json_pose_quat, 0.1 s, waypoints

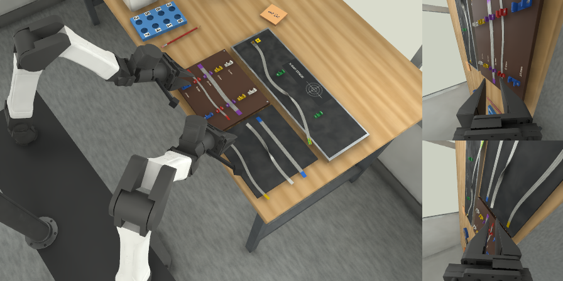R 537 -118 877, 80 18 -57, -56 -11 -82, 13. L 572 142 871, 82 -6 -56, -57 1 -82, 30. Camera 154 -490 1919, 28 35 -89, 78 -63 0
{"right": {"position": [0.537, -0.118, 0.877], "rotation": [0.365, -0.687, 0.559, -0.287], "gripper": 0.013}, "left": {"position": [0.572, 0.142, 0.871], "rotation": [0.312, -0.611, 0.639, -0.347], "gripper": 0.030}}

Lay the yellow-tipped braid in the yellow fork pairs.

{"right": {"position": [0.510, -0.199, 0.877], "rotation": [0.381, -0.711, 0.521, -0.279]}, "left": {"position": [0.556, 0.090, 0.881], "rotation": [0.307, -0.601, 0.647, -0.355], "gripper": 0.029}}
